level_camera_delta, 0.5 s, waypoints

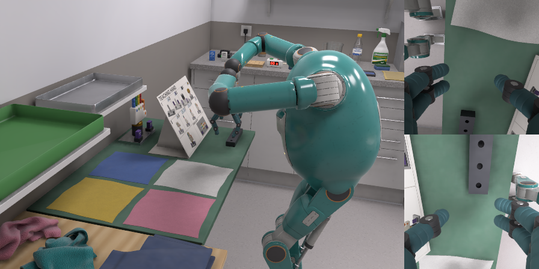R 146 632 1871, -1 100 1, 98 1 -19, 54, tips 0 -36 146, 12 35 147, -12 35 147. L 119 635 1678, 1 100 0, -98 1 19, 54, tips 0 36 146, 12 -35 147, -12 -35 147. Base. Camera 776, 1 36 93, 100 -3 0

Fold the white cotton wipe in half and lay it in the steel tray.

R500500500500500500501t500500500i500501500m500500500 L500500500500500500501t500500500i500500500m500500500 B536583470
